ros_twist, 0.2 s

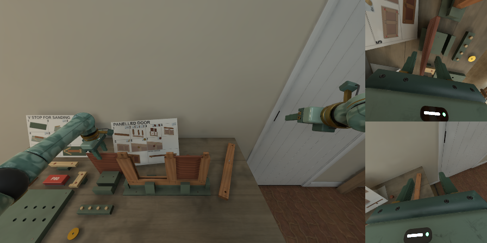R 490 -444 460, 77 -17 -62, -21 -98 0, 64. L 538 430 204, 0 0 -100, -100 0 0, 46. Base. Head 0 36. Camera 112 0 724, 81 0 -59, 0 -100 0

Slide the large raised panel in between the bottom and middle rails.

right_twist: {linear: {x: 0.000, y: 0.000, z: 0.000}, angular: {x: 0.00, y: 0.00, z: 0.00}}
right_gripper: {position: 0.064}
left_twist: {linear: {x: 0.001, y: 0.005, z: -0.077}, angular: {x: 0.00, y: 0.00, z: 0.00}}
left_gripper: {position: 0.046}
cmd_vel: {linear: {x: 0.000, y: 0.000}, angular: {z: 0.00}}
head: {pan: 0.00, tilt: 0.00}
